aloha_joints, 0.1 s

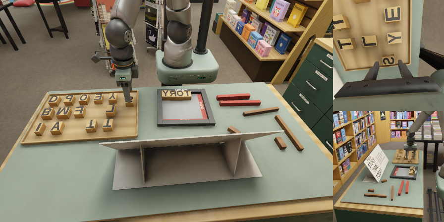R joints 38 15 1 126 0 40 -125, 353 -235 70, 0 0 -100, -100 3 0, 54. Torso joints 517. Camera 896 -152 498, -71 8 -70, 10 100 2
[0.658, 0.254, 0.017, 2.194, -0.009, 0.694, -2.175, 0.49, 0.517]

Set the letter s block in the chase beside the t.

[0.656, 0.267, 0.017, 2.199, -0.010, 0.676, -2.171, 0.49, 0.517]
